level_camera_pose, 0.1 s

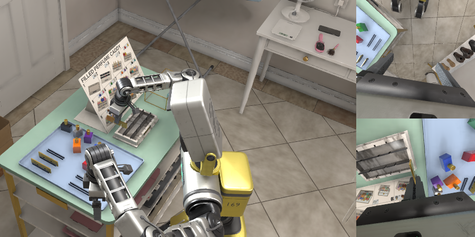R -117 1321 1347, -12 99 5, -44 -1 -90, 3. L -116 1100 761, 0 100 0, 4 0 -100, 110. Base. Camera 2207, 8 69 72, 99 -12 0
R471830587488599505456499410003 L471775440500600500504500400110 B500500500

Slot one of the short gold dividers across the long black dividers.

R483831593488599506456500410000
